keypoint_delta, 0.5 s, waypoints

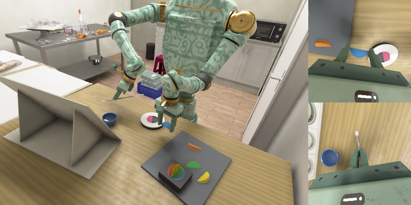R -165 478 778, -49 87 3, 5 -1 100, 6. L 87 487 581, 0 100 -1, -74 1 67, 56. Base. Camera 554, 4 54 84, 100 -7 0

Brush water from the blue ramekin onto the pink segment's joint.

R464469494572519452544519430 L459501572550499523450500483 B500500500
